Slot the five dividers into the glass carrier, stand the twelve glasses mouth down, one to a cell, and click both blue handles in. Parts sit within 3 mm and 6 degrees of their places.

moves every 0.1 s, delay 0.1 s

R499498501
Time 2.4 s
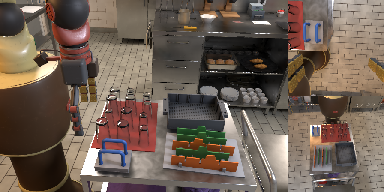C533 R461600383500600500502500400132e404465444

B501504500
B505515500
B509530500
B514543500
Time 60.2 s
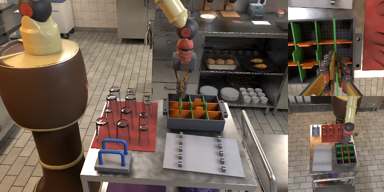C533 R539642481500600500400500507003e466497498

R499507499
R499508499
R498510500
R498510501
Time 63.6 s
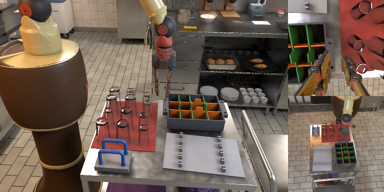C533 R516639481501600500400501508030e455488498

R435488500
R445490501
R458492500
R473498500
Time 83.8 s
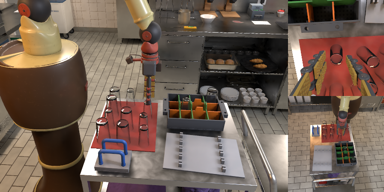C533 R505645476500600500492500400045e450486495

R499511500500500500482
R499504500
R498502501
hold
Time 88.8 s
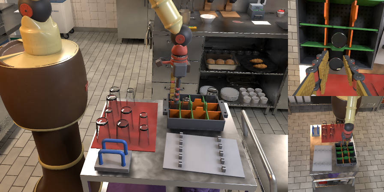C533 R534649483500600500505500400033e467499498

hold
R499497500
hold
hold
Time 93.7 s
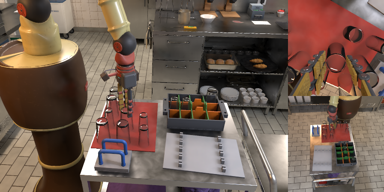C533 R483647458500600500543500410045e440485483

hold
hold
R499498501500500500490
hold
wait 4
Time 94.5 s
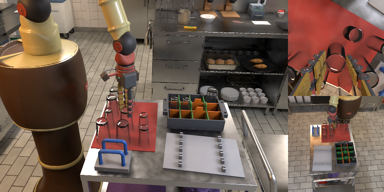C533 R483647458500600500543500410045e440485483

hold
R499491501
R499481501
R499464501
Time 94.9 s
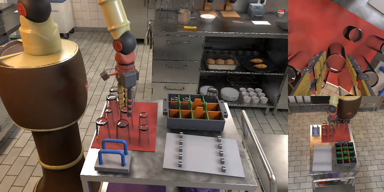C533 R483645458500600500543500410044e440484484

R499451502
R505445502500499500500
R513449504500498500500
R529463508500495501500
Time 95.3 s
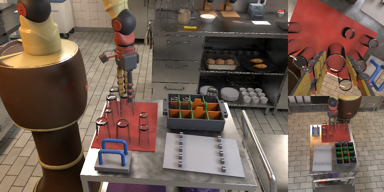C533 R484626459500600500544500410044e430474490

R545478511500493501500
R558490514500491500500
R565494515500490499500
R566494517500489499500
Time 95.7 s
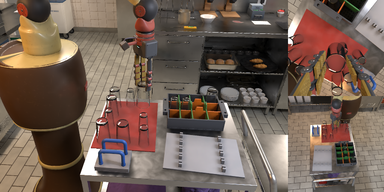C533 R503618463499600500553500415044e435473494

R564494518501489499500
R564494517501489498500
R565495517500489498500
R566495517500489499500
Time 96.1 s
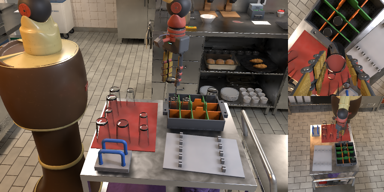C533 R530617470499600500565501424044e450481495

R567495517500489499500
R567495516500490498500
R564496516500490498500
R556501514500491498500
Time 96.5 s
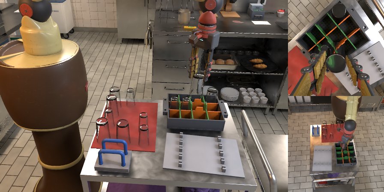C533 R558616476499600500576501435044e466494497

R546507512500492498500
R530516508500495498500
R517519505500497498500
R506518502
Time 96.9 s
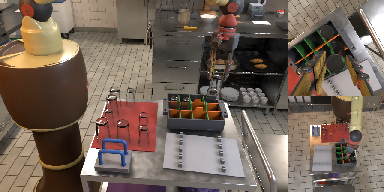C533 R576621481499600500582501443044e479508499

R501511500
R498505500
R498502500500500500500
hold
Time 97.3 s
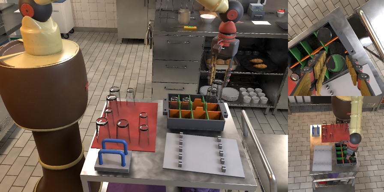C533 R577626481500600500582500443044e481512499

hold
R499498500
hold
hold
hold
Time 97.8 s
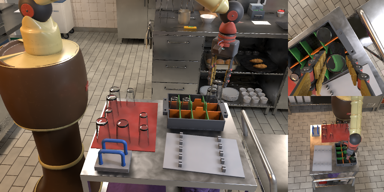C533 R577626481500600500582500443044e481513499

hold
R498498500
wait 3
R497499500
R497500500
R497502500
R498504501
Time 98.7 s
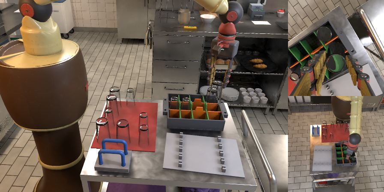C533 R576627480500600500582500443044e481513499

R498509501
R499514501
R499517501
R499519500
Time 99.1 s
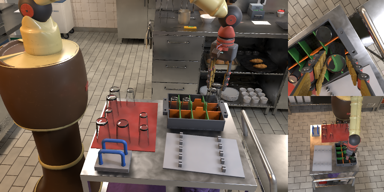C533 R576631481500600500582500443044e482515498

R498518500
R497519500
R498517501
R499516501
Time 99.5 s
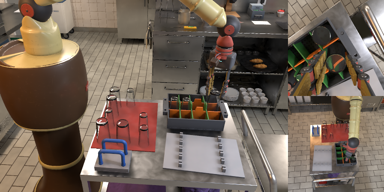C533 R576640480500600500582500443044e484520498

R499511501
R499506501
R499499500
hold
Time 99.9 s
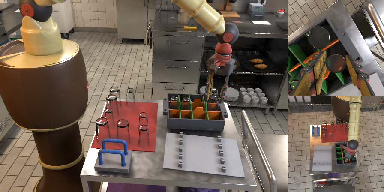C533 R577646481500600500582500443044e485523498

hold
hold
R499499501500500500514
R499498501500500500508
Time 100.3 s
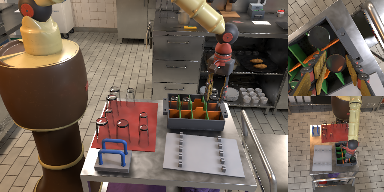C533 R576646480500600500582500443044e485523498

hold
hold
hold
hold
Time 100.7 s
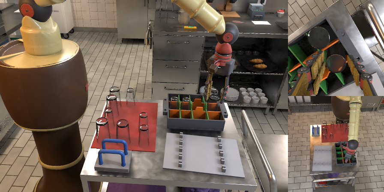C533 R576646481500600500582500443053e485524498

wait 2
R498491500
R497482500
R493471498
R484468495500501500505
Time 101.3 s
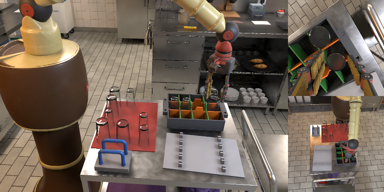C533 R576643480500600500582500443053e485521498

R469475488500502500500
R455487481500503500500
R444497476500504501500
R439499473500505501500
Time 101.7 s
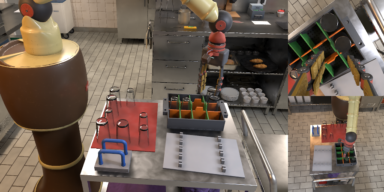C533 R565634476501600500581499441053e476508496

R436501472500505501500
R436500473500505501500
R436500474500505501500
R436500473500505501500
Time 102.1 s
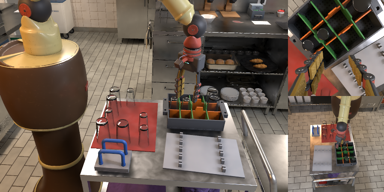C533 R540634464501600500577499436058e463496490

R436501473500505501500
R436501473500505501500
R436501473500505501500
R437500474499505501500
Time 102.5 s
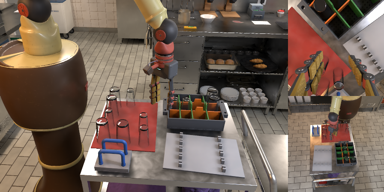C533 R514635453501600500572499430058e450488484

R441500476499504501500
R447500479499504501500
R458500483500503502500
R469499487500502502500
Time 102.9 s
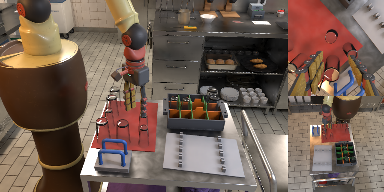C533 R490636443501600500567499426058e438482479

R480499491499502501500
R487499495
R492498497
R495498499
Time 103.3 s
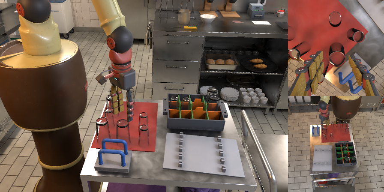C533 R481636438500600500565500424058e433481477

hold
hold
hold
hold
hold
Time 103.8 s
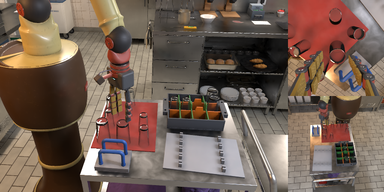C533 R480636438500600500565500424058e433481477

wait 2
R500504501
R502510500
R502517500
R501520499
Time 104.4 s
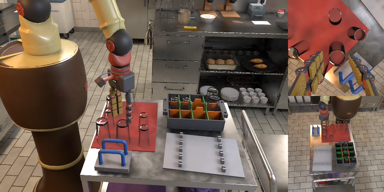C533 R480639438500600500565500424058e434483476

R499517500
R499511501500500500481
R499504501
R499502501
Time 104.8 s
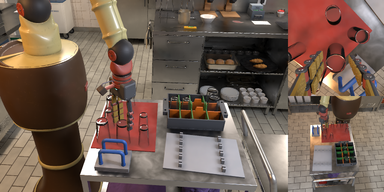C533 R481646437499600500565500424058e438487473

R499500501
hold
hold
hold
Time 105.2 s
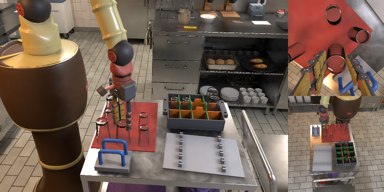C533 R481647437500600500565500424045e439488473

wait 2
R499491501500500499490
R499480501
R499461501
R500447501
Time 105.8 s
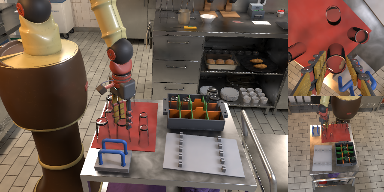C533 R481644437500600500565500424044e437486474

R506443503
R516450506500499501500
R534466510501497501500
R551480514501496501500
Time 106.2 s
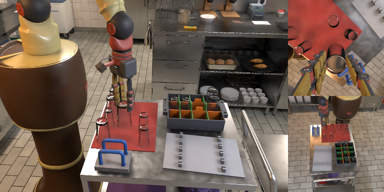C533 R483623438501600499565499424044e429475482

R563491518500495500500
R568494520500495499500
R568494522500494499500
R567493522500494499500
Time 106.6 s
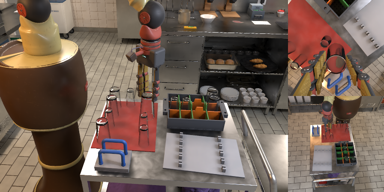C533 R508619445499600500570501429044e441479485

R567493521500494498500
R567494521500495498500
R568495521500495498500
R569495521500495499500
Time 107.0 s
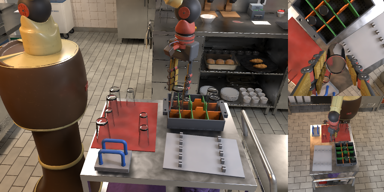C533 R536617453499600500576501435044e456488487

R567495520500494499500
R564497519500495498500
R553506517500496498500
R539516513500497498500
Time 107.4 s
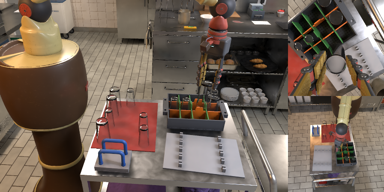C533 R564616461498600500580501441044e472502490

R522525508500498498500
R509527503500499498500
R501523501
R498514500
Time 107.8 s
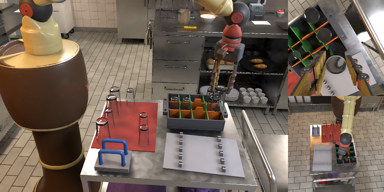C533 R576625465499600500582501443044e481515491

R498507500
R498503501
hold
R499498501
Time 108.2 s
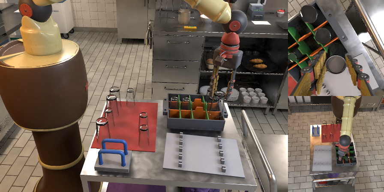C533 R576631465500600500582500443044e482517490

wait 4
R498497501
hold
hold
R498499501
R498501501
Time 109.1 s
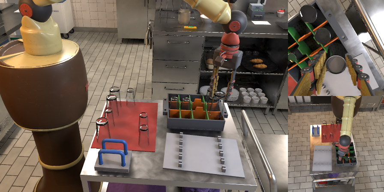C533 R576631465500600500582500443044e482517490

R498502501
R499504501
R499508501
R498513502
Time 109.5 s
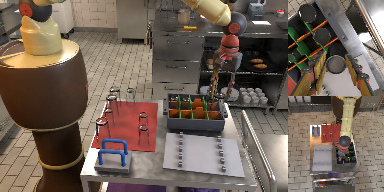C533 R576633465500600500582500443044e482518490

R498517502
R498518501
R498518501
R498516501
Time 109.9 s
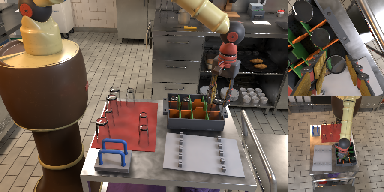C533 R576640465500600500582500443044e484523490

R498512502
R498505501
R498500501
hold
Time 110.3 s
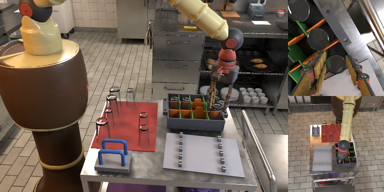C533 R576645465500600500582500443044e485526490

hold
hold
R499498501500500500515
R499498501500500500508
hold
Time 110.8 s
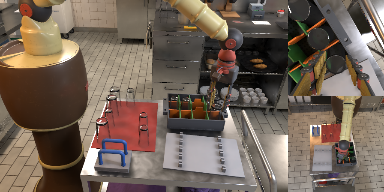C533 R575646465500600500582500443044e485526489

hold
hold
hold
hold
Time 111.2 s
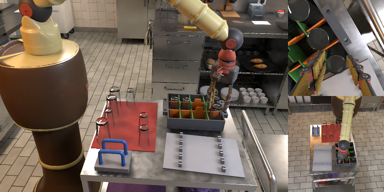C533 R576646465500600500582500443051e485526489

hold
hold
R498498501500500500487
R498498500
R498499500
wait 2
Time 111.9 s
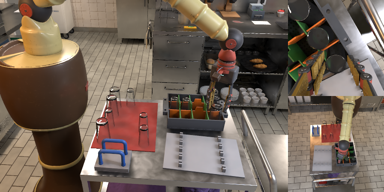C533 R575646464500600500582500443049e485526489

hold
hold
R498498501
R498498501499500500492
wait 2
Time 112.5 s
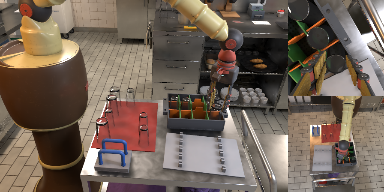C533 R575646464500600500582500443044e485526489

hold
hold
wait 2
R499496501
R499495501
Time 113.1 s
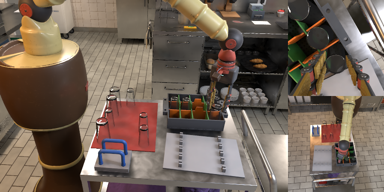C533 R575646464500600500582500443044e485526489

R499494501
R498494501
hold
hold
